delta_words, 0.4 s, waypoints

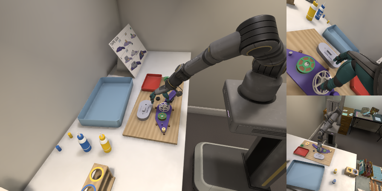R 38 587 617, -1 100 0, -97 -1 24, 71, tips 13 -2 104, 18 82 106, 3 81 105. Base. Camera 662, -6 65 76, 100 9 0

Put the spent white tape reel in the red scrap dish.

R right 21 down 4 away 3 tipleft 1 open 1t500500500i500500500m500501500 B500500500
